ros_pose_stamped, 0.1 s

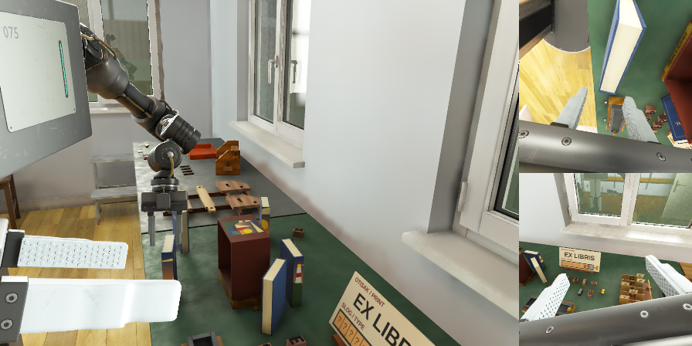R 409 -426 469, 84 46 -30, 53 -81 24, 110. L 274 193 172, 6 -42 -91, 99 14 0, 52. Camera 494 -650 611, 1 96 -29, 100 -1 2
right_pose: {position: {x: 0.4092, y: -0.4262, z: 0.4695}, orientation: {x: -0.749, y: -0.297, z: -0.588, w: 0.073}}
right_gripper: {position: 0.1100}
left_pose: {position: {x: 0.2744, y: 0.1933, z: 0.1717}, orientation: {x: 0.640, y: 0.737, z: -0.142, w: 0.164}}
left_gripper: {position: 0.0515}

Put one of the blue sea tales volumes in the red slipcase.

right_pose: {position: {x: 0.4090, y: -0.4260, z: 0.4696}, orientation: {x: -0.749, y: -0.296, z: -0.588, w: 0.072}}
left_pose: {position: {x: 0.2751, y: 0.1896, z: 0.1572}, orientation: {x: 0.640, y: 0.737, z: -0.142, w: 0.164}}
